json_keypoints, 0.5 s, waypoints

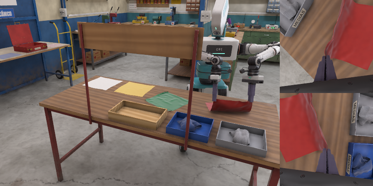R 604 -119 908, 25 0 -97, 87 -43 23, 2. L 604 118 908, 26 0 -97, -87 -43 -24, 2. Base. Camera 1974 -534 1523, -92 -6 -39, -6 100 0
{"right": {"points": [573.1, -119.2, 1024.3, 594.0, -114.2, 905.7, 613.2, -123.8, 910.7]}, "left": {"points": [572.7, 118.0, 1023.7, 594.4, 113.3, 905.3, 613.5, 122.8, 910.5]}, "base": [0.0, 0.0, 0.000]}

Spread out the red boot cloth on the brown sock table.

{"right": {"points": [622.3, -116.1, 974.1, 642.5, -110.4, 855.3, 664.5, -121.4, 861.1]}, "left": {"points": [621.8, 121.2, 973.5, 643.1, 115.7, 854.9, 664.6, 126.6, 860.9]}}
